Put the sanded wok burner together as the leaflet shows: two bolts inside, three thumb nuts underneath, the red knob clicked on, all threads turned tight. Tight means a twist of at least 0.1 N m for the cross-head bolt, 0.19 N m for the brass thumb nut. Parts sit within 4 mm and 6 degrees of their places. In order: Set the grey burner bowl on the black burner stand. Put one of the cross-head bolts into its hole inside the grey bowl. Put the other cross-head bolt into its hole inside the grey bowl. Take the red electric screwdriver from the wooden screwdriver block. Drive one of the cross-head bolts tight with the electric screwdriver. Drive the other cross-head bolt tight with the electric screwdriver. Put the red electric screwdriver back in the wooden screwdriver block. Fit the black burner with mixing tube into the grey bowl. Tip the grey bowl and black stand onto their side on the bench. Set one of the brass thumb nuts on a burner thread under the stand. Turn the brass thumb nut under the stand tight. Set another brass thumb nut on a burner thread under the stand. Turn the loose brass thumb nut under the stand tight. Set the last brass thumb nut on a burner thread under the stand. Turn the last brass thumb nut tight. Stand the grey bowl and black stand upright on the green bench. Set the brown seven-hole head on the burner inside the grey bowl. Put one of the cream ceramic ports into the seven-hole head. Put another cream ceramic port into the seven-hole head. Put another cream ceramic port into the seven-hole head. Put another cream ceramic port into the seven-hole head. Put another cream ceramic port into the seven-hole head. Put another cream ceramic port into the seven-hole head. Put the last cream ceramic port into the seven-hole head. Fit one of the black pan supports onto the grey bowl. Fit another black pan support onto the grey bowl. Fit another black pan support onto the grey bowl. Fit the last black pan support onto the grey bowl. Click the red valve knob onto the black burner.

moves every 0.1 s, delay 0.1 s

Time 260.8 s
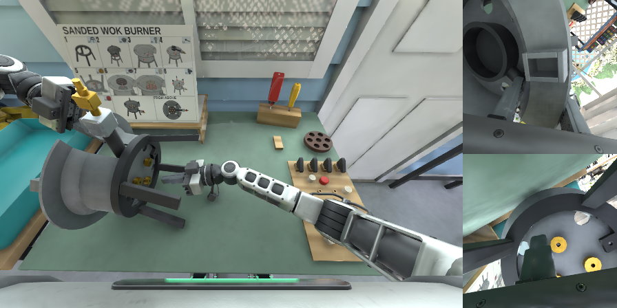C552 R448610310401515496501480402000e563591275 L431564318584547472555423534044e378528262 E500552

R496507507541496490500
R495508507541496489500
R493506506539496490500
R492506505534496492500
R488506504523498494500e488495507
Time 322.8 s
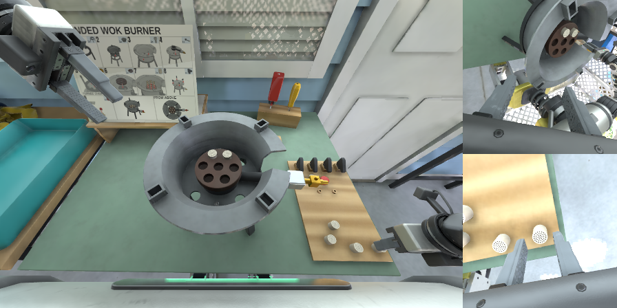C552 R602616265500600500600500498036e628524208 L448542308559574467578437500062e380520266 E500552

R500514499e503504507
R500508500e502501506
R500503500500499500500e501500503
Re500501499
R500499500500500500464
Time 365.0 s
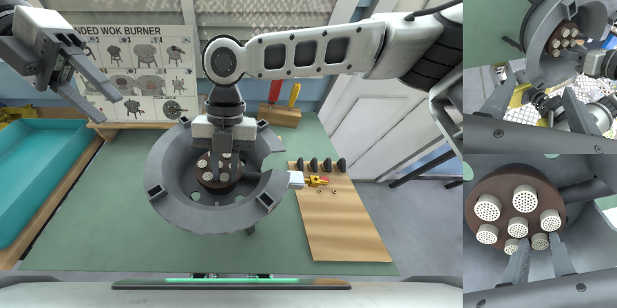C552 R498575293497593463600500493026e572518307 L448543308559574467578437500062e380520266 E500552

R511476502501500500500e511485495
R522479505e521486492
R538481511503500500500
R551482517505499500500
R559486522506499499500
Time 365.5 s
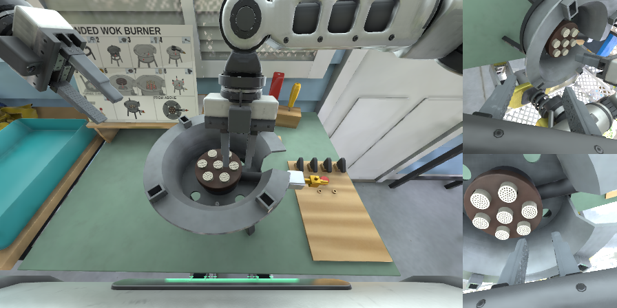C552 R508564295497594465600501493032e581511304 L448543308559573467578437500062e380520266 E500552

R560493526507499499500
R559501530508498499500
R558509533508498499500e538508474
R554519535508498499500e532510476
R550527535509499499500e526514479
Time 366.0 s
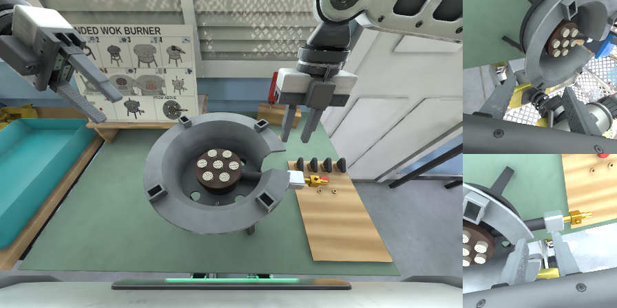C552 R539561309498598478600501495032e605513291 L448543308559573467578437500062e380520266 E500552

R544538533508499499500e520519484
R538546531508499499500e514519488
R530554527508498499500
R522559522508498499500
R514559515506499499500
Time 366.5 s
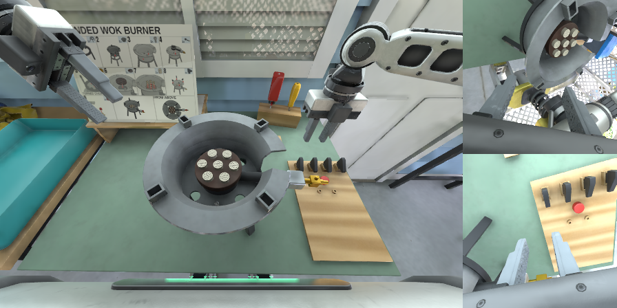C552 R561582326499600492600501497032e615522282 L448542308559574467578437500062e380520266 E500552

R508555509505500500500
R502545505504499500500
R500533502e497510503
R499517500
hold
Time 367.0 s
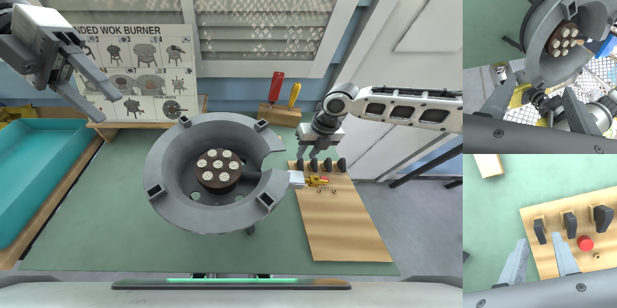C552 R565608331500600500600500499032e615532283 L448542308559574467578437500062e380520266 E500552

R500501500
hold
R500501500
R500508499
R500516499
R500519499
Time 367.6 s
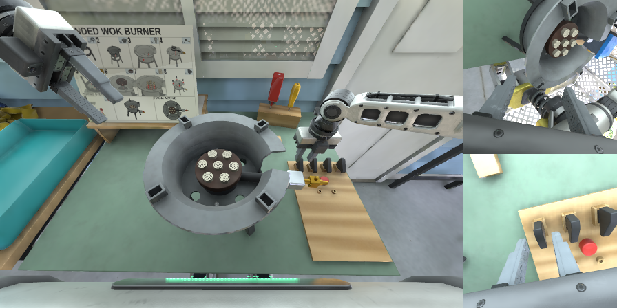C552 R565611330500600500600500499032e615533283 L448543308559574467578437500062e380520266 E500552

R499517499
R499510500
R500503500
hold
R500499500500500500468
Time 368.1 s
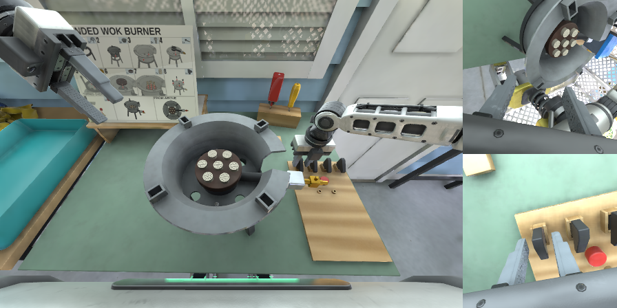C552 R565618330500600500600500499032e614536284 L448543308559574467578437500062e380520266 E500552

hold
R500500500
hold
hold
hold
R500488500
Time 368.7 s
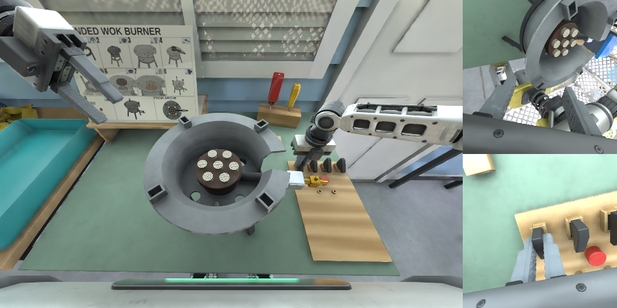C552 R565617330500600500600500499011e614536284 L448543308559574467578437500062e380520266 E500552

R500473500500501500500
R499457500500505500500e505482496
R497446499500509500500e505478496
R493440498500515500500e503476497 Le500501500
R490439497500520500500e500477499
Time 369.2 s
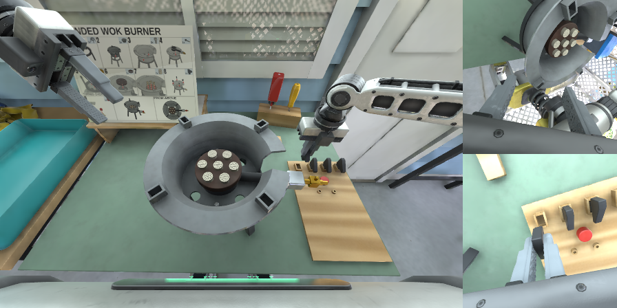C552 R564598330500600500599500490011e616529282 L448543308559574467578437500062e380520266 E500552

R486440496500524500500e497479502
R481441496499525500500e492476506
R476444495499526500500 Le500497499
R470446494500526500500
R464451493500524500500
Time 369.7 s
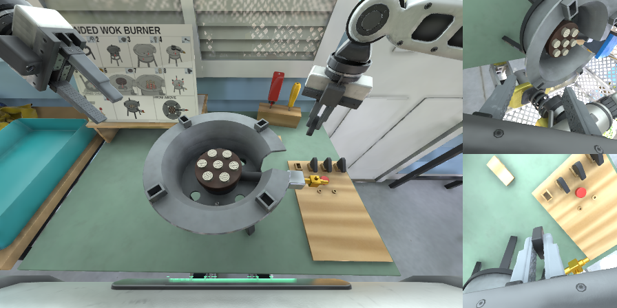C552 R554566328500600500585500447011e613516284 L448543308559573467578437500062e380520266 E500552

R458457493500521500500
R450467493500516501500
R445478493500511501500
R450492495
R459502497e469493515
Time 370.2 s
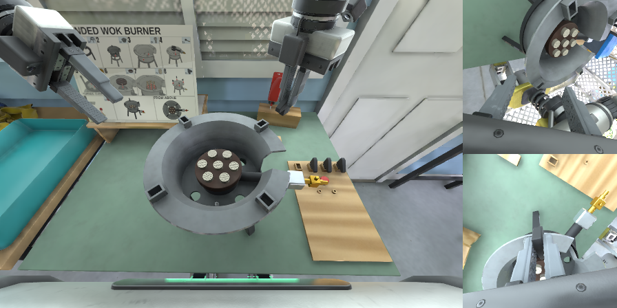C552 R529548324500600500565500424011e597504294 L448543308559574467578437500062e380520266 E500552

R476511498e481498509
R490515499
R499511500
hold
hold
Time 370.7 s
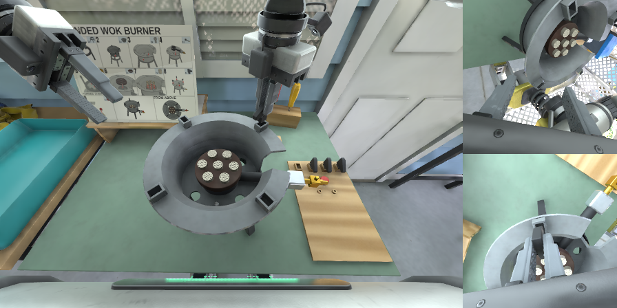C552 R520553323499600500565501424011e588504298 L448543308559574467578437500062e380520266 E500552

hold
R500501500
R500503500500501499500
R501505499
R501505499
R500506500
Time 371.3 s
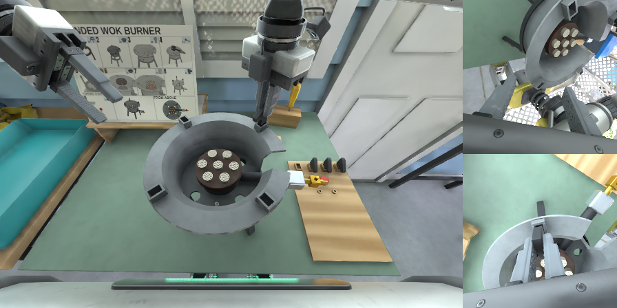C552 R520555323500600500565500424011e588504299 L448543308559574467578437500062e380520266 E500552

R500506500
R500506500
R500505500
R500505500
R500505500
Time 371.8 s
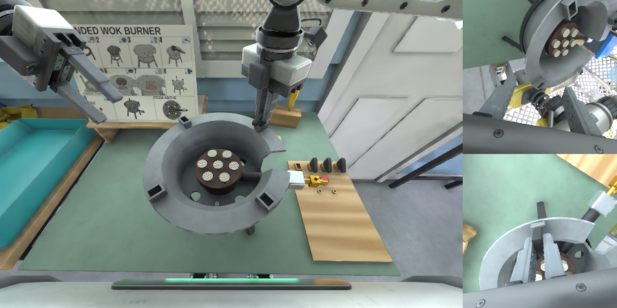C552 R520558323500600500565500424011e588506299 L448543308559574467578437500062e380520266 E500552

R500504500
R500502500
hold
hold
R500500500500500500514
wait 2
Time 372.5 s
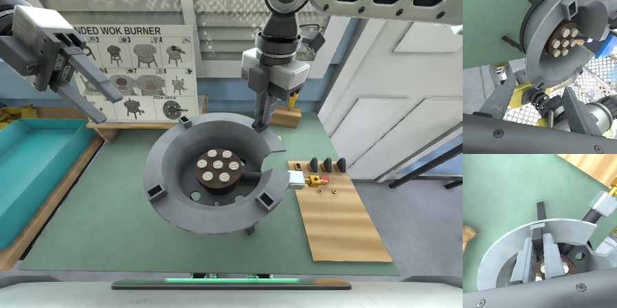C552 R520559323500600500565500424022e589506299 L448543308559574467578437500062e380520266 E500552

hold
hold
hold
R500494500
R500481500
R505475501501500500507
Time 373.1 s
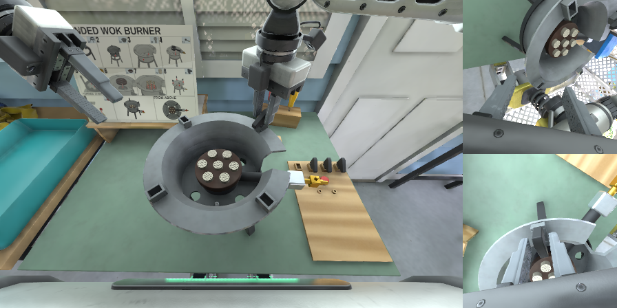C552 R520557323500600500565500424025e589506299 L448543308559574467578437500062e380520266 E500552

R513477504
R528485509500497500500
R545495513499491500500
R556508514499486500500e537512480
R558523512500483500500
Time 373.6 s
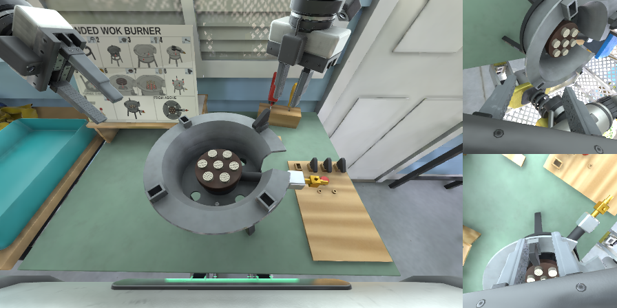C552 R535549327500600500571500430032e596505294 L448543308559573467578437500062e380520266 E500552

R554535509500480500500
R549544506500477499500
R543550504500476499500
R538554502500476500500
R534557501500477500500e517520482
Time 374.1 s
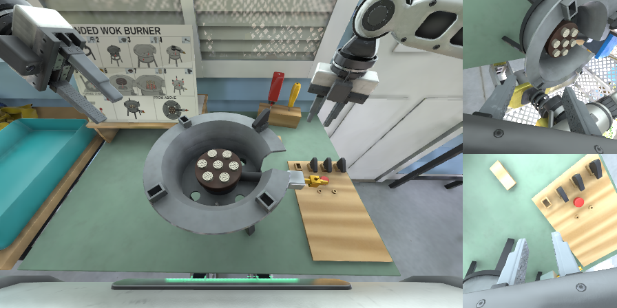C552 R561571331500600500593500462032e614517283 L448543308559574467578437500062e380520266 E500552

R531559500500478500500
R527557499500481499500
R523555498500485499500
R516547498501489500500
R509535499
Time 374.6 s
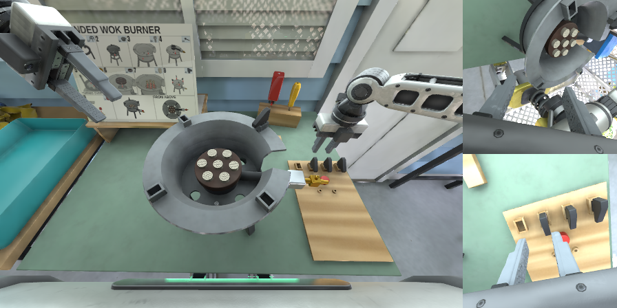C552 R576601331500600499600500496032e620528276 L448542308559574467578437500062e380519266 E500552

R504521500500498500500
R501509500
hold
hold
hold
R499508500
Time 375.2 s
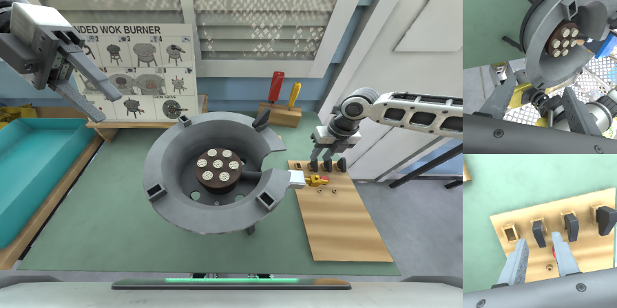C552 R578609330500600500600500499032e620532276 L448542308559574467578437500062e380519266 E500552

R498516499
R499520499
R500517500e496503505
R500510500
hold
